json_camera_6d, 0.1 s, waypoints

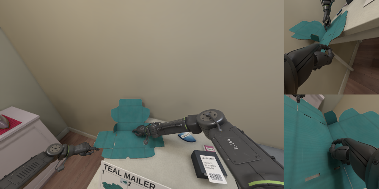R -22 308 708, -12 77 62, -76 -47 45, 0, tips 28 66 80, 24 95 101, 5 34 53, -8 32 49, -18 31 46. L -342 391 627, 20 73 65, -80 50 -32, 0, tips 27 -65 79, 24 -91 102, 5 -34 54, -8 -32 49, -18 -32 46. Base. Camera 1449, 0 -83 -55
{"right": {"position": [-0.022, 0.308, 0.708], "rotation": [-0.640, 0.421, -0.643, -0.760, -0.472, 0.447], "gripper": 0.000, "thumb": [0.028, 0.066, 0.080], "index": [0.024, 0.095, 0.101], "middle": [0.005, 0.034, 0.053], "ring": [-0.008, 0.032, 0.049], "little": [-0.018, 0.031, 0.046]}, "left": {"position": [-0.342, 0.391, 0.627], "rotation": [0.559, 0.457, -0.692, -0.804, 0.501, -0.319], "gripper": 0.000, "thumb": [0.027, -0.065, 0.079], "index": [0.024, -0.091, 0.102], "middle": [0.005, -0.034, 0.054], "ring": [-0.008, -0.032, 0.049], "little": [-0.018, -0.032, 0.046]}, "base": [0.000, 0.000, 0.000]}

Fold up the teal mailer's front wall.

{"right": {"position": [-0.022, 0.310, 0.708], "rotation": [-0.637, 0.422, -0.645, -0.762, -0.467, 0.448], "gripper": 0.000, "thumb": [0.028, 0.066, 0.080], "index": [0.024, 0.092, 0.102], "middle": [0.005, 0.034, 0.053], "ring": [-0.009, 0.032, 0.049], "little": [-0.018, 0.031, 0.047]}, "left": {"position": [-0.347, 0.379, 0.645], "rotation": [0.560, 0.458, -0.690, -0.804, 0.501, -0.320], "gripper": 0.000, "thumb": [0.027, -0.066, 0.080], "index": [0.024, -0.092, 0.102], "middle": [0.005, -0.033, 0.055], "ring": [-0.008, -0.032, 0.049], "little": [-0.019, -0.032, 0.046]}, "base": [0.000, 0.000, 0.000]}
